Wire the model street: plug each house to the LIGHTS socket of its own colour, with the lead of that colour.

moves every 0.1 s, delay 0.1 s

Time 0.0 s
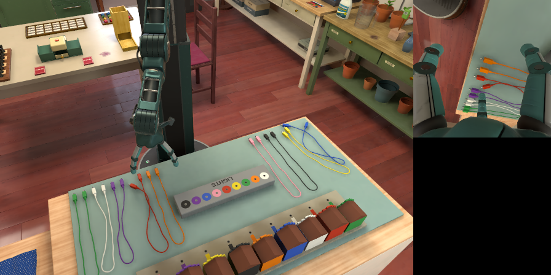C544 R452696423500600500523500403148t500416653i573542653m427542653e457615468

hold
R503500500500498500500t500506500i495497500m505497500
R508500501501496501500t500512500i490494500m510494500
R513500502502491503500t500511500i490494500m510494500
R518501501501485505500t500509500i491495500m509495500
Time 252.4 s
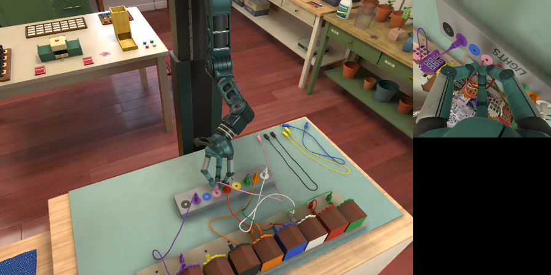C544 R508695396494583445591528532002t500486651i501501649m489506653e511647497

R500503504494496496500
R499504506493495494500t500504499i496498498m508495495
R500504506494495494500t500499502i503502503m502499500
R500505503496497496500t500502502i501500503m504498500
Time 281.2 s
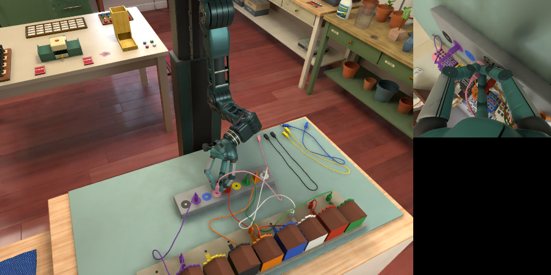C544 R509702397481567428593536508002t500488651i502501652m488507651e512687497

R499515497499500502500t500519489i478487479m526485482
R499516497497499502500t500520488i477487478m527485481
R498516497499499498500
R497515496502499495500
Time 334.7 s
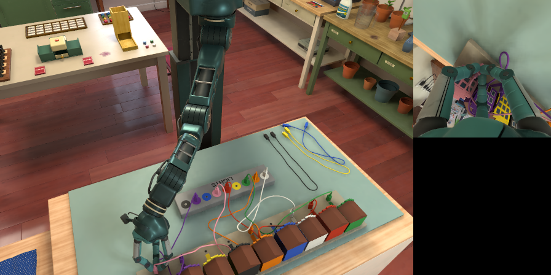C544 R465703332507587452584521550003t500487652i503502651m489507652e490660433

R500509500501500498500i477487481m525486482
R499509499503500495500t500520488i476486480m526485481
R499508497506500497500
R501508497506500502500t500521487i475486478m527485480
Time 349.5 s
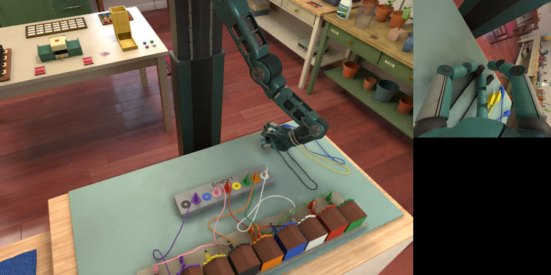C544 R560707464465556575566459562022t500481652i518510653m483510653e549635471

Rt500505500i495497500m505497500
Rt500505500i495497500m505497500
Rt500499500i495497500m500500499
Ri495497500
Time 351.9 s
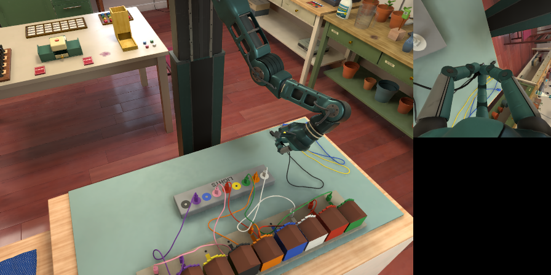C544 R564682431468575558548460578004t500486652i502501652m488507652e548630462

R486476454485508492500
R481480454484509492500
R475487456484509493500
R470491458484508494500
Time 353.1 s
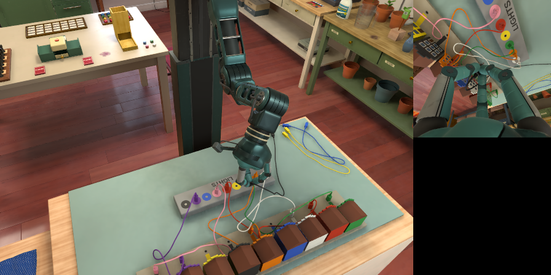C544 R528669377506600497565499576003t500486652i502501652m488507652e521634452

R472506455481502496500t500507497i492495495m509495495
R481512455481502496500t500508497i491495494m510494495
R489528466482501496500m511494494
R495544482482500496500t500508496
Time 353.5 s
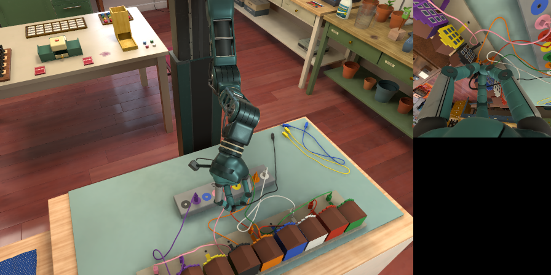C544 R516672358512595471568514572003t500487652i502501651m488507652e514634451

R498551496484499496500
R501547503486499497500
R501536504491499498500
R501526502495500499500t500506497i492496495m509495495
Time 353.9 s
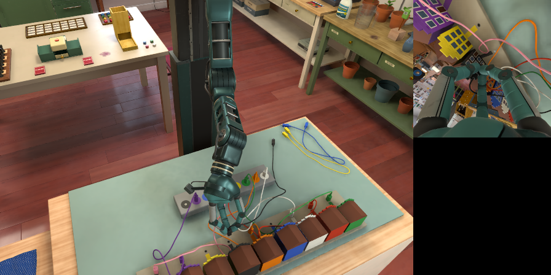C544 R514690353517585451568525568003t500487652i502501651m488507652e511640459

R500516500497500499500t500505498i494497496m507496496
R501510500
hold
hold
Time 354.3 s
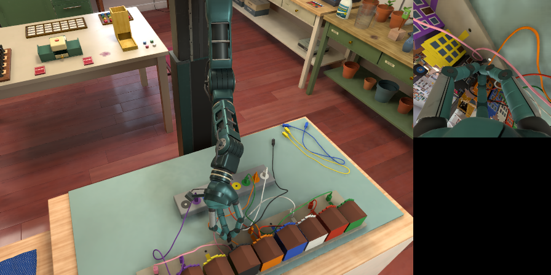C544 R515698353519583447568528567003t500486652i502501651m488507652e511641460

hold
R499501499505500497500
R497503498510500494500
R496503497512500492500
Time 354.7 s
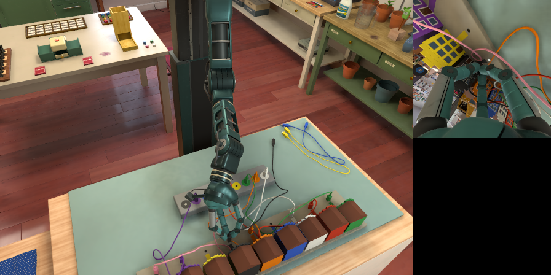C544 R515699353520584449569525568003t500486652i502501651m488507652e511640459

R496504497512500492500
R496503497512500492500
R497502498511500492500t500507497i493496495m508495496
R498502499507500495500t500506497i494496496
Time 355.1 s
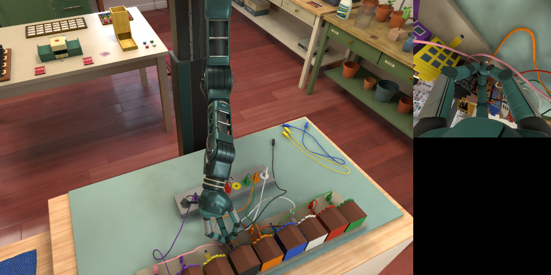C544 R513700352530588464571505571003t500486652i502501651m488507652e508632449

R500502500m507496496
R502501503
R503500505
R504500507
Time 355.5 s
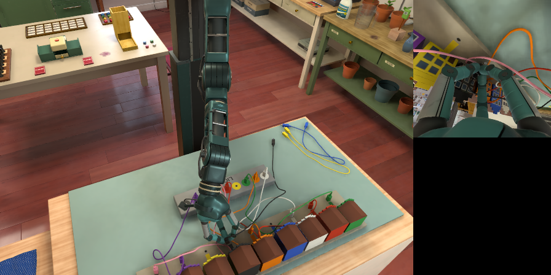C544 R513701352534589469571498571003t500486652i502501651m487507652e507628445

R505499506
R505500507
R504500506
R504501506
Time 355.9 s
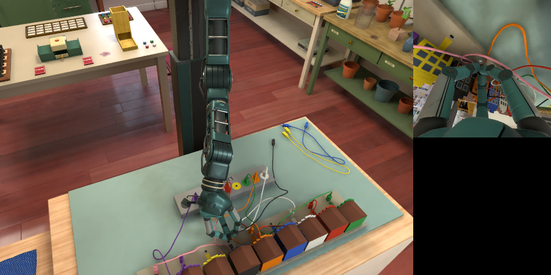C544 R515701355534589469571498571003t500486652i502501651m487507652e508632449

R504500505
R502499503499500501500
R499496499497500502500
R499496498494500504500
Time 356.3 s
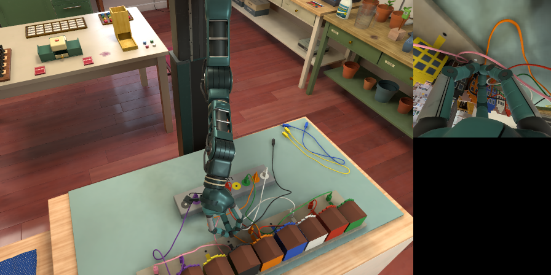C544 R516701357533589469571499571003t500486652i502501651m487507652e508635452

R499497499491500506500
R499497499489500507500
R499497499489500507500
R499498499489500508500
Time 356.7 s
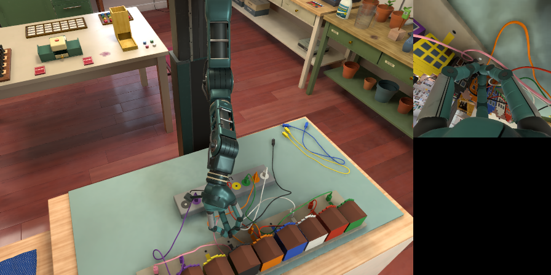C544 R515699356526587458570512570003t500486652i502501651m487507652e510639457

R499498498490500507500
R500498499494500504500
hold
hold
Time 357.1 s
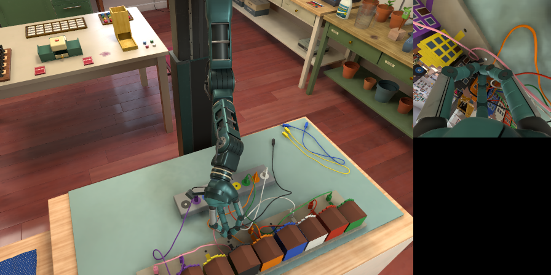C544 R515698355519583447568527568003t500486652i502501651m487507652e511643462

hold
Rt500508496i491495493m511494494
Rt500509496i490494493m512493494
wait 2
R500502499503500502500
R500504499506500503500
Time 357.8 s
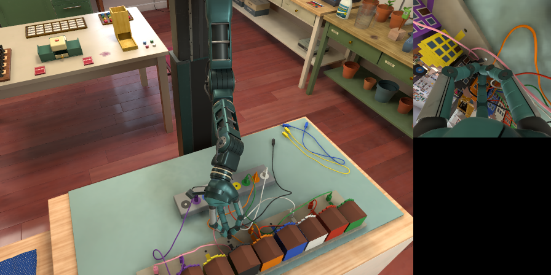C544 R515698355519583447568527568002t500487652i501501651m488507652e511643462

R500504498507500503500
R501505499507501503500
R501504499508501503500
R501504499507500503500
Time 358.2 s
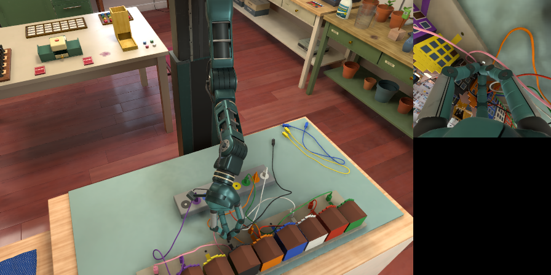C544 R515701355514589456568524570002t500487652i501501651m488507652e512639457

R500505500505500502500
R500505501
R501505502t500510495i489494493m513493493
R501506501t500511494i488493491m515492491
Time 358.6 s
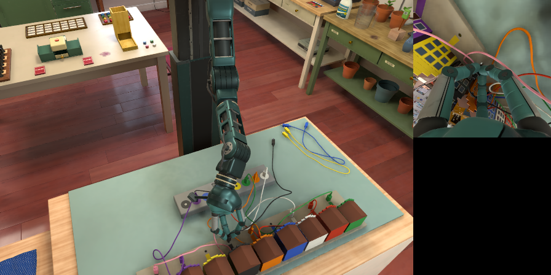C544 R515702355512591461567522571002t500487652i501501651m488507652e513635453

R499506500t500512494i486492490m516491490
R496506499t500513494m517490490
R499505500i486492490
R502505501
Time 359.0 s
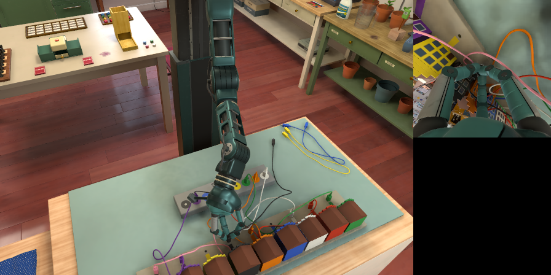C544 R515702354512591461567522571001t500487652i500500650m488507651e513635452

R501505501
R499506500
R499507499
R500508500
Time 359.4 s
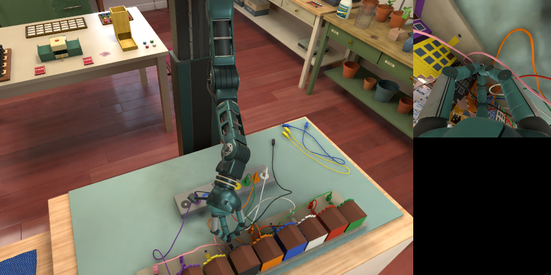C544 R515702354512591461567522571001t500487652i500500650m488507651e513635452

R501508500
hold
hold
R500505502
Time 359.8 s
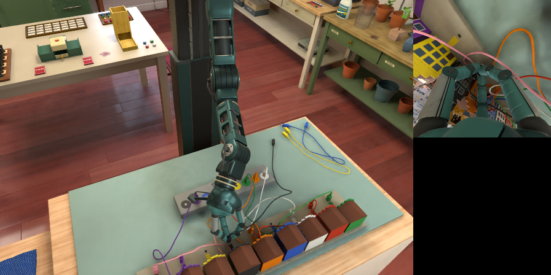C544 R515703354512591461567522571001t500487652i500500650m488507651e513634451

R499504503
R500503504
R501503504
R499503503
